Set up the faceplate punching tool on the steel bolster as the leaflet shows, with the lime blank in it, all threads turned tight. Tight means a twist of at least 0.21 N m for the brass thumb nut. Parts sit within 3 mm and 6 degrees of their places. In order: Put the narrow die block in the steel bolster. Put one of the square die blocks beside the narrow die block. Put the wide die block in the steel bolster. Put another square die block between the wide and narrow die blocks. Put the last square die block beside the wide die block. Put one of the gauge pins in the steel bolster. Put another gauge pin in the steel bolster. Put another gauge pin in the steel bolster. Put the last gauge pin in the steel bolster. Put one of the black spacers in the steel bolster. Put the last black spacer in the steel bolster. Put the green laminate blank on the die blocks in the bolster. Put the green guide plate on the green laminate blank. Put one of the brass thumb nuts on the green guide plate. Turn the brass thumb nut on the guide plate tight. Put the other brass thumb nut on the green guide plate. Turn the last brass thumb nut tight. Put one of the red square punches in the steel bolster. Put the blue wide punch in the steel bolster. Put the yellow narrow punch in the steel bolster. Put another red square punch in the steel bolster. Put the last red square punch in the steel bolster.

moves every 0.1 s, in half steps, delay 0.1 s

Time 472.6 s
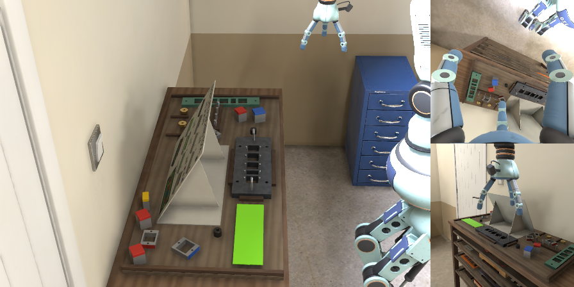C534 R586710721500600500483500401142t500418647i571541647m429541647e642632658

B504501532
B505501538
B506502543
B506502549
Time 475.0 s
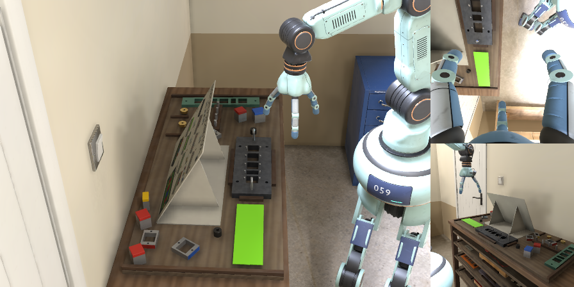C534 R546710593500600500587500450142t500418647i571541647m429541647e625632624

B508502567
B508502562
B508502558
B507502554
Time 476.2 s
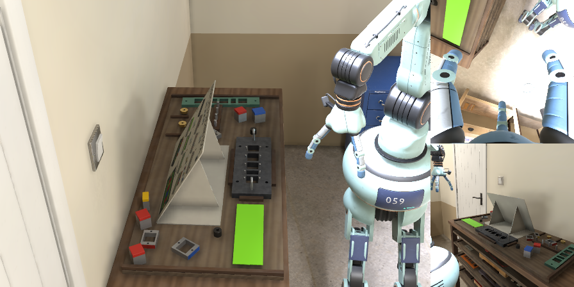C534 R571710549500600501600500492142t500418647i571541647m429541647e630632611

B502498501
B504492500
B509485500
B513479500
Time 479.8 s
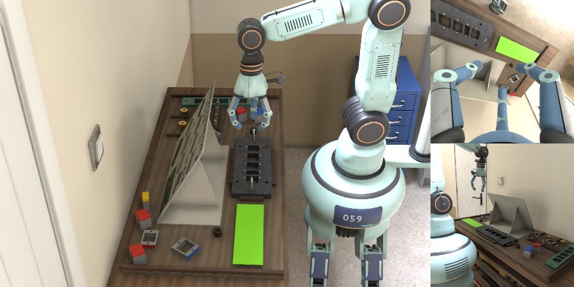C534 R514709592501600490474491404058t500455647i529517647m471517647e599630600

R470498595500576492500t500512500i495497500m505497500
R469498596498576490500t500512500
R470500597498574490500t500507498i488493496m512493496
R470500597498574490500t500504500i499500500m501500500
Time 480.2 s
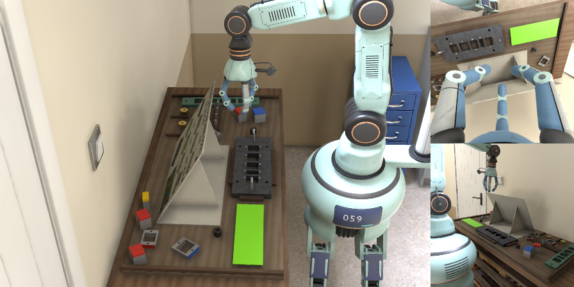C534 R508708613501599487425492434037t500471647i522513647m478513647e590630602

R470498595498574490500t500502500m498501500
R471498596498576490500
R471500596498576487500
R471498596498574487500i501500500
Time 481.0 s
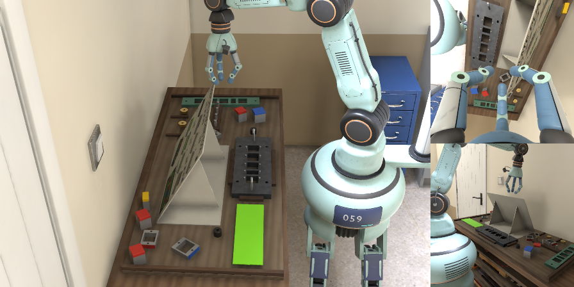C534 R495707655501598481409509541033t500475646i521512647m479512647e567636620

R470502592498576485500
R469506583498574485500
R469512572498574485500
R469518561496574483500
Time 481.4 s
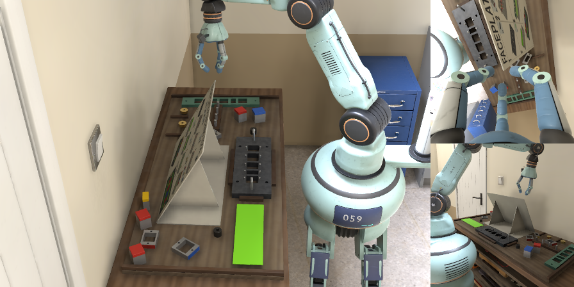C534 R489708675501598479447519583033t500475646i521512647m479512647e556643635

R468524549496574483500
R466530540496574483500
R466536528498574482500
R467542518498574482500
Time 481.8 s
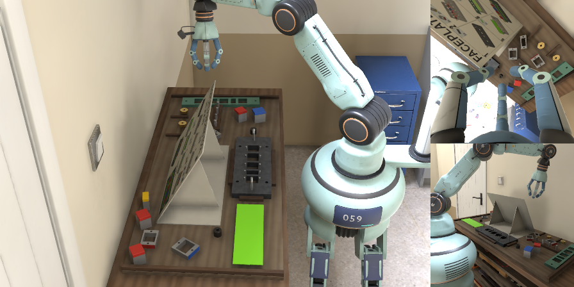C534 R482713686501597475502525597033t500475646i521512647m479512647e548653646

R469542507498566485500
R473540500499556486500
R479530497500542489500
R486522495498528493500
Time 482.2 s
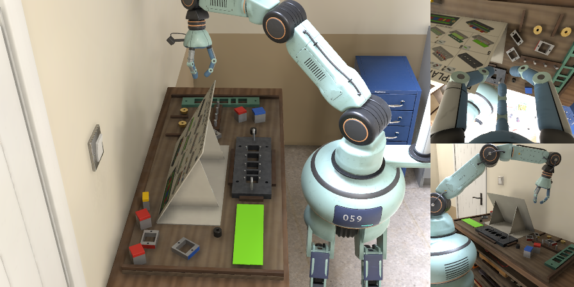C534 R475721688501596473550523583033t500475646i521512647m479512647e542661651

R494510497500514497500
hold
R500500500500500500500
hold
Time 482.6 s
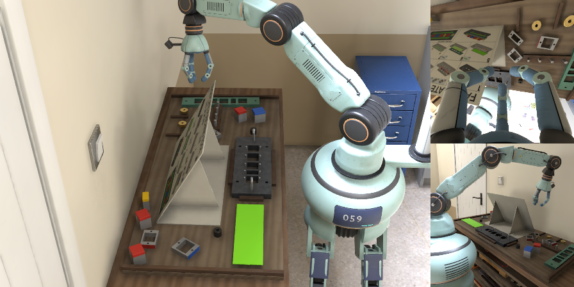C534 R473724688501596473562521576033t500475646i521512647m479512647e540662651

hold
R499516501503502500500
R499536504506504500500
R497558506511504500500
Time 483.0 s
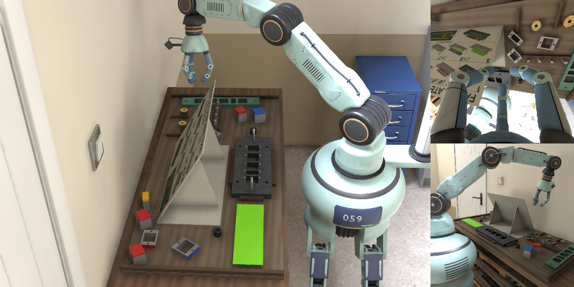C534 R473726688501596473562520576033t500475646i521512647m479512647e540662651

R496576507517504499500
R495588506518506501500
R495596509518508501500
R496596510518508501500
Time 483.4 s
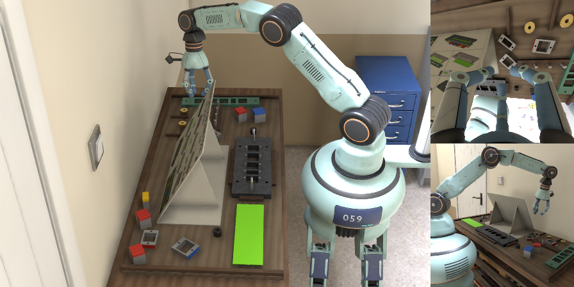C534 R472742689501599483565512575033t500475646i521512647m479512647e539662648

R496594507518508501500
R497586506516506501500
R496578504513504501500
R497566503508502500500
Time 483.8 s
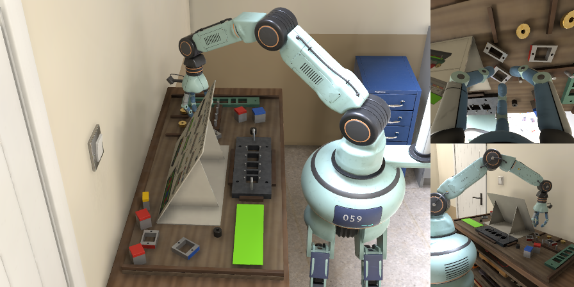C534 R471762692500600496569503572033t500475646i521512647m479512647e536665647

R499558501504502501500
R501544501
R501530501
R500514500
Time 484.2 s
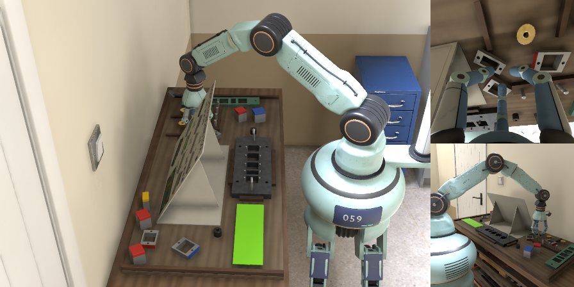C534 R471775692500600499570500571033t500475646i521512647m479512647e532669648

hold
hold
hold
R501510501501500499500
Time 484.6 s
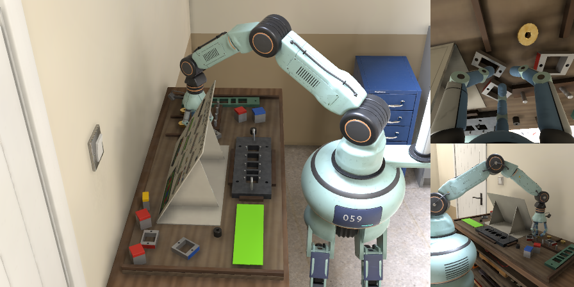C534 R471777692500600500570501571033t500475646i521512647m479512647e532670648

R500522503
R499526501
R500522500
R501516499
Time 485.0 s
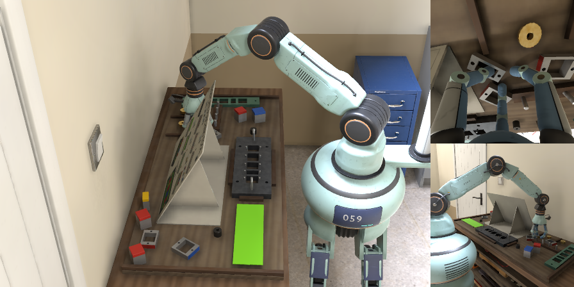C534 R471781692500600500570500571033t500475646i521512647m479512646e531672649

R501512499
R500512500
hold
Rm499500501
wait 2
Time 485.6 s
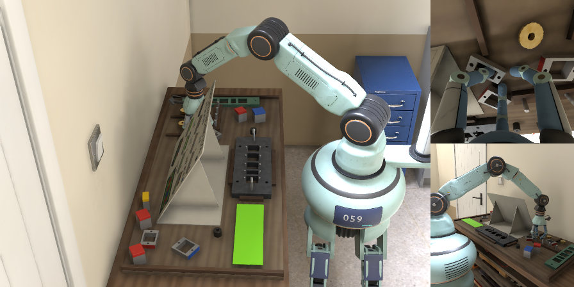C534 R471782692500600500570500571032t500476646i521512646m479512646e530673649

R501506499
R501502499m498500501
R500498500
R500494500
R500494500t500512500i490494500m510494500
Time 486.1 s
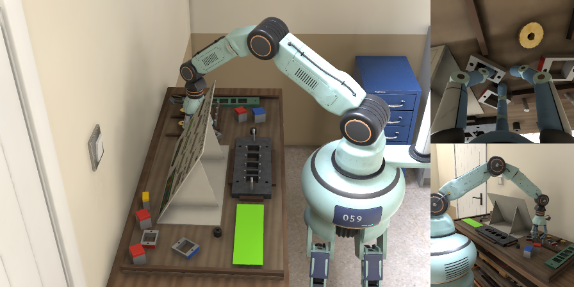C534 R471781692500600500570500571033t500475646i521512647m478512647e530673649

Ri489494500m511494500
Rt500509500i492496500m509496499
Rt500507495i488493492m512494492
Rt500518487i478486481m524486480
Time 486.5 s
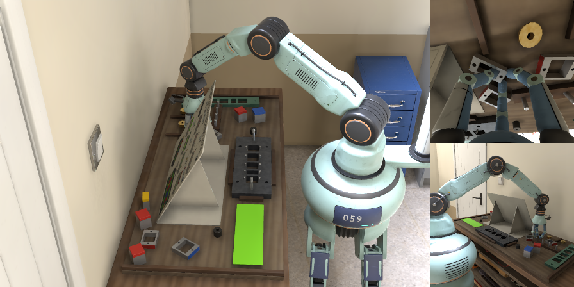C534 R471781692500600500570500571016t500484647i513508647m486509647e531672649

Rt500524483i474483476m527482475
Rt500526482i480483481m519483482
Rt500527483i476482478m524482479
Rm524482478
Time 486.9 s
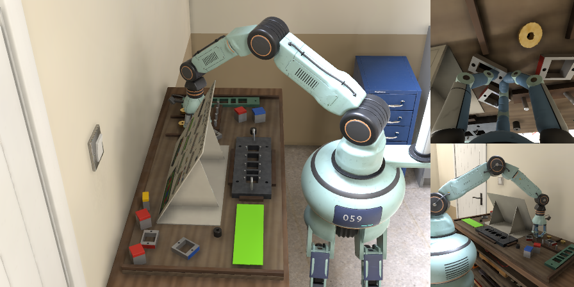C534 R471781692500600500570500571006t500485645i505507642m495507641e531672649

Ri476482477
Rt500522487i480485483m518485484
R500488500t500518490i484487487m515487488
R500468500
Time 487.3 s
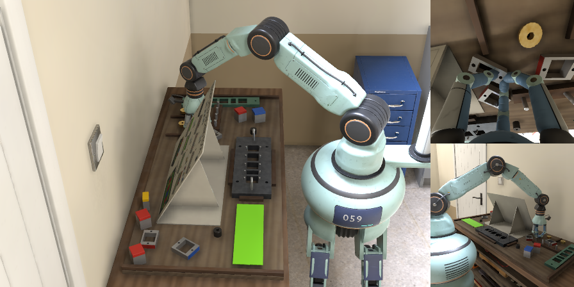C534 R471781692500600500570500571006t500485645i506507642m495507642e531672649

R513450507t500519490
R536438520
R561448534t500522487i481486484m518485484
R581470545t500525485i478484481m521484481
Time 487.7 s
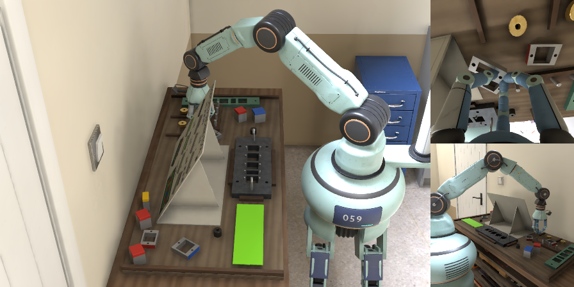C534 R476770695500600500570500571006t500484645i506507642m495507642e535666648

R594488548500498500500t500527482i475482477m524482477
R600496545501494499500
R597498527501480499500
R593500499500460500500
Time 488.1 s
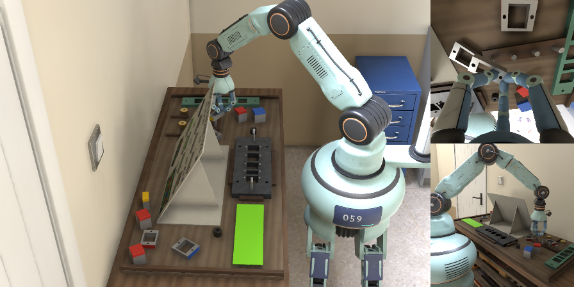C534 R497767705500600501567500574005t500485645i506507642m495507642e546658652

R575500466500444500500
R548498439500436497500
R524498421500434497500
R509500410500432497500
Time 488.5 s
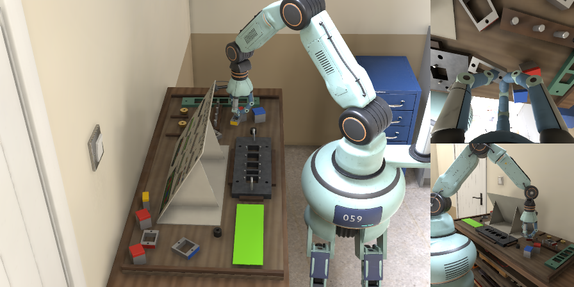C534 R511767696500600501531499595005t500485645i506507642m495507642e554649647

R503500408499430499500
R500500408499430499500
R500500408500432500500
R500498405500432500500
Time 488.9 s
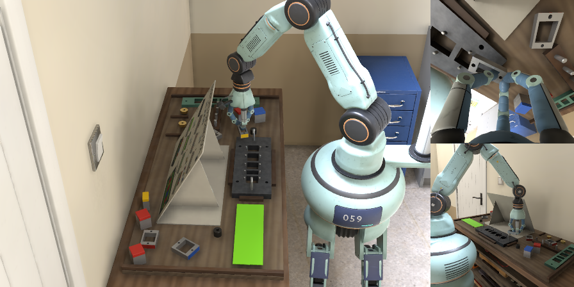C534 R512768676500600501479499598005t500485645i506507642m495507642e556644635

R502498407499432499500
R500500408499432499500
R500500408499432499500
R500500408499432499500
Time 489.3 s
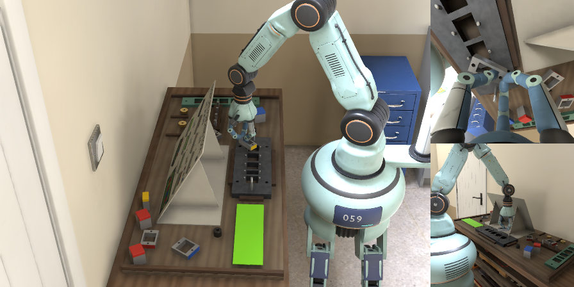C534 R512768656500600501433499574005t500485645i506507642m495507642e559640623

R502498409497434500500
R502498409497434500500
R501502416499438499500
R501504428499448499500
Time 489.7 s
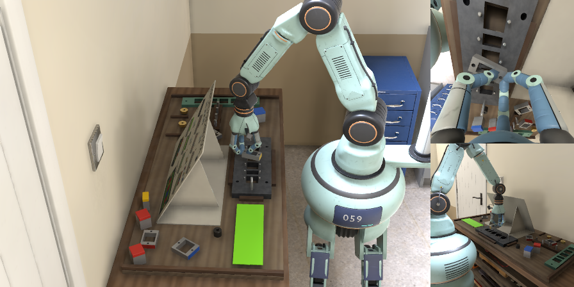C534 R512767636500600501406499533005t500485645i506507642m495507642e562637613

R502510448499462499500
R500514470497476500500
R499514486497488500500
hold
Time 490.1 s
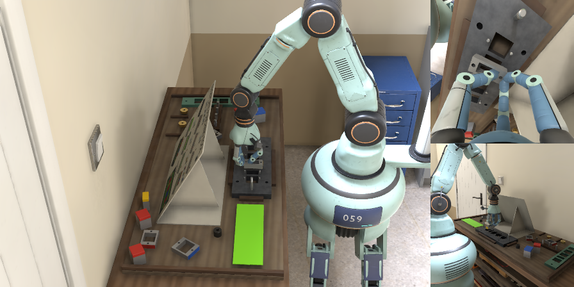C534 R512770626500600500400500508005t500485645i506507642m495507642e562638608

hold
hold
R496504502498504496500
R494510503497508494500
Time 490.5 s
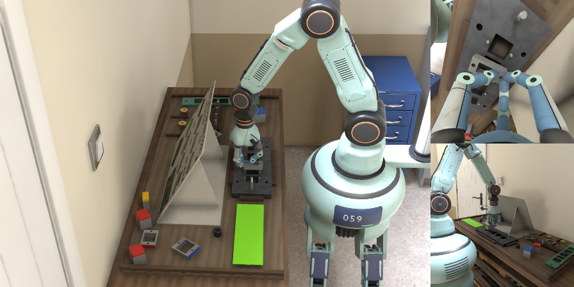C534 R512771626500600500400500507005t500485645i506507642m495507642e561638608

R496514504
R499514501499502499500
R500514500
R500514500
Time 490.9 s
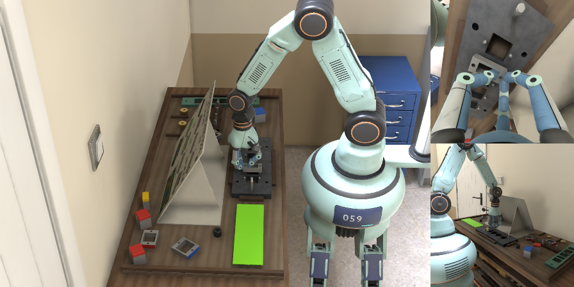C534 R512774626503600498401503511005t500485645i506507642m495507642e557640609

R500514500
R500512500
R500508500
R500502500
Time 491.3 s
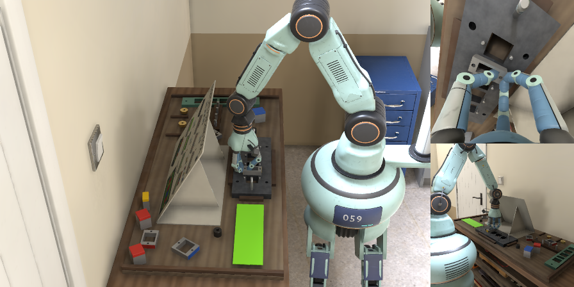C534 R512777626503600498401503511005t500485645i505507642m495507642e554641610

hold
hold
Rt500514493i486490490m513490490
Rt500501500i499500500m501500500
R500502500t500498500i502501500m498501500
Rt500498500
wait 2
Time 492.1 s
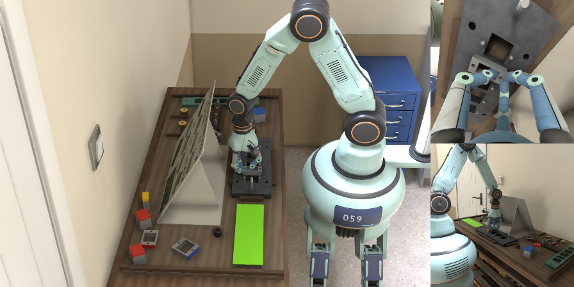C534 R512777626503600498401503511010t500482645i508508643m493509642e554641610

hold
Rt500500499
hold
Rt500501499
Rt500501500
R500490500
R500472500
R501448496500498500500
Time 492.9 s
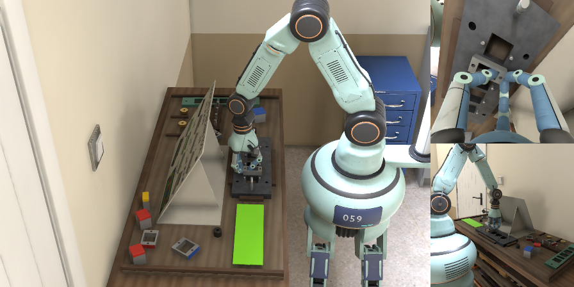C534 R512776626503600498401503511011t500482645i508508642m493509642e555641610

R500426489500494500500i502501501m498501501
R499426466500482500500t500495501i509504503m491503503
R497444432500466500500t500494501i511504503m489503503
R495466408500452500500t500494501i510503503m490503503
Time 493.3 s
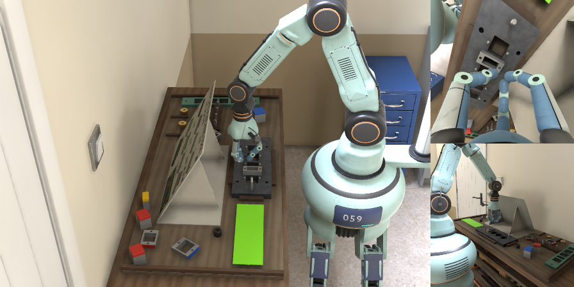C534 R511762623502600498400502504014t500482645i510509643m491509643e566636606

R493484398499446501500t500497501m493502502
R494494394499444501500i503501501
R496498395499444501500i502500501
R496500395499446501500
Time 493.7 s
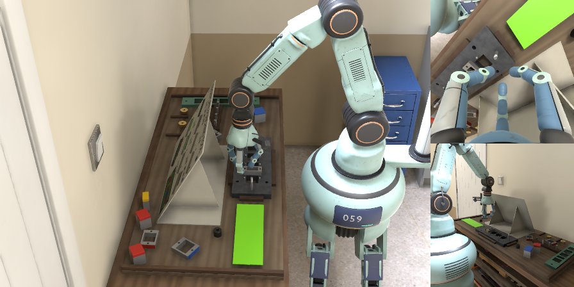C534 R510757602502600500406502466031t500476646i520512646m480512646e572634599

R496502395497446500500i501500500
R493504396497444500500m499500501
R487504396499444501500
R477504400499446501500
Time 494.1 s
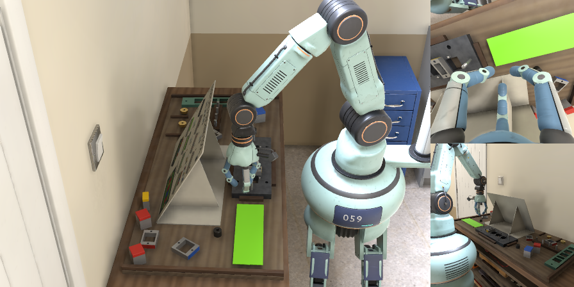C534 R509757579501600500428501431032t500476647i521512647m480512646e571636592

R462508405497450500500
R444514416497456500500
R426518432499462501500
R414520448499468501500
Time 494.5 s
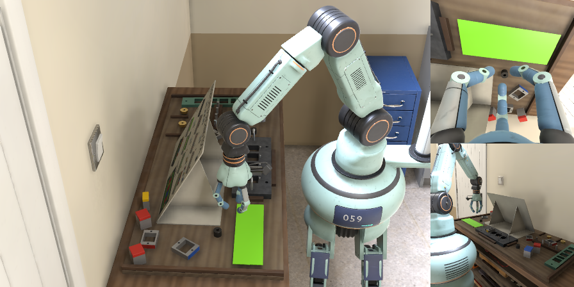C534 R501759559501600500458501409033t500476647i521512646m479512647e563641583

R407522466499476501500
R400522479499484501500
R398524487499488501500
R398524490499490501500
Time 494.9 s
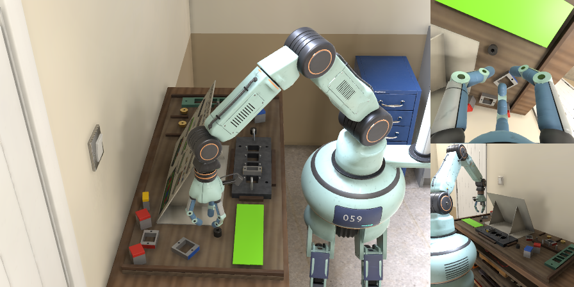C534 R481763550501600500476501403032t500476647i521512646m479512647e548653577

R398524490500490503500
R399522489500492503500
R401522490499492501500
R409524492499492501500
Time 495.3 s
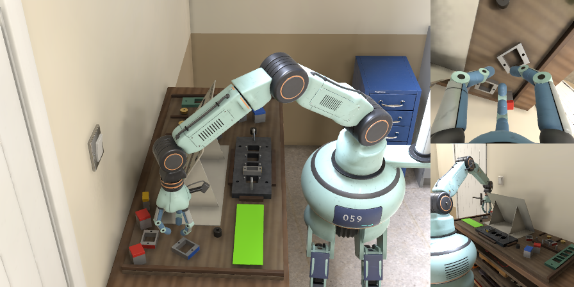C534 R462768548501600501484501401032t500476647i521512646m479512647e532669575

R423524492499492501500
R443524494500494503500
R467522497
R484516499
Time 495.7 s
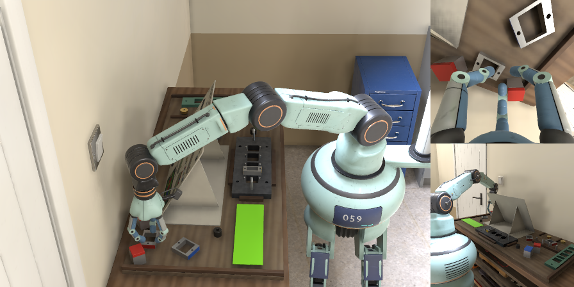C534 R442773546501600501490501401032t500476647i521512646m479512647e521689575

R494508500499500501500
hold
hold
R501510499
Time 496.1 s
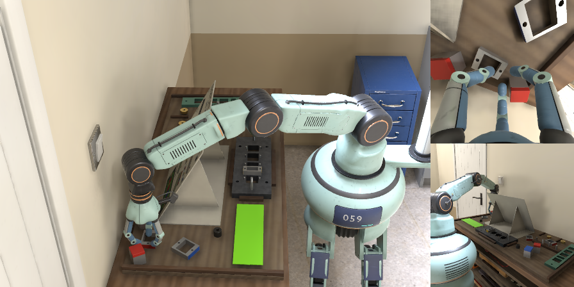C534 R440776546500600500490500400032t500476647i521512646m479512647e519692575

R503522497500498500500
R501526499
R500522500
R500512500
